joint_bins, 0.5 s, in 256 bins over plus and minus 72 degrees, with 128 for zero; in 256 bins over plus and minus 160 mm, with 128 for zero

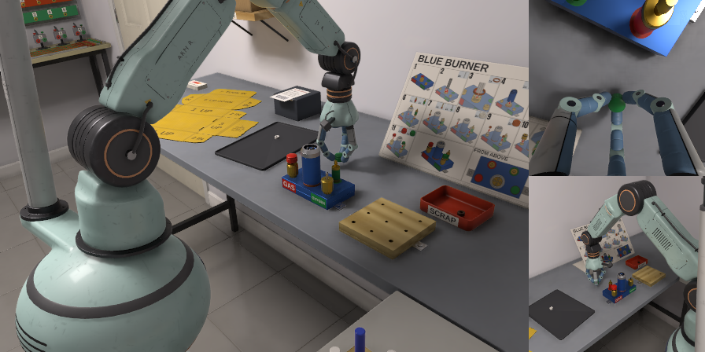R joints 9 37 90 2 46 -82, 528 -84 894, -1 0 -100, 31 95 0, 20, tips 0 -18 146, 16 9 146, -16 9 146. Torso joints 276. Base. Camera -367 -664 1404, 64 61 -46, 65 -75 -9

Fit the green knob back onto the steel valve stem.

133 107 139 129 138 123 9 128 128 128 128 129 128 128 128 128 128 128 128 128
